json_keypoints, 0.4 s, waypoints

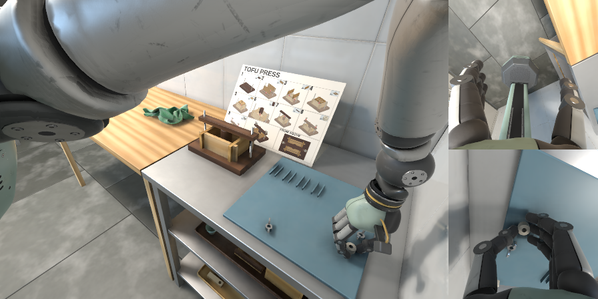R 27 -720 28, 2 3 -100, 49 87 3, 17, tips 0 -17 144, 23 13 145, 0 18 147, -23 13 145. L 486 -12 189, 0 0 -100, 0 -100 0, 126, tips 0 76 145, 23 -74 147, 0 -74 147, -23 -74 147. Base. Camera -195 -368 483, 81 -19 -55, -22 -97 0
{"right": {"points": [25.4, -722.9, 148.0, 18.2, -735.6, 27.5, 36.4, -703.5, 28.7], "thumb": [0.0, -16.8, 144.2], "index": [23.0, 13.0, 145.5], "middle": [0.0, 17.8, 146.9], "ring": [-23.0, 13.4, 145.5]}, "left": {"points": [485.8, -12.2, 308.6, 485.5, -85.0, 188.4, 485.5, 61.1, 188.7], "thumb": [0.0, 75.7, 144.9], "index": [23.0, -74.0, 146.6], "middle": [0.0, -74.0, 146.6], "ring": [-23.0, -74.0, 146.6]}, "base": [0.0, 0.0, 0.000]}

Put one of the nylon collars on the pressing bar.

{"right": {"points": [30.3, -721.1, 155.9, 27.3, -726.6, 35.6, 37.4, -708.7, 36.3], "thumb": [0.0, -4.0, 139.1], "index": [23.0, 7.2, 143.2], "middle": [0.0, 0.9, 140.4], "ring": [-23.0, 7.0, 143.2]}, "left": {"points": [485.5, -12.2, 308.8, 485.4, -85.2, 188.7, 485.4, 60.9, 188.8]}, "base": [-0.1, -0.1, 0.000]}
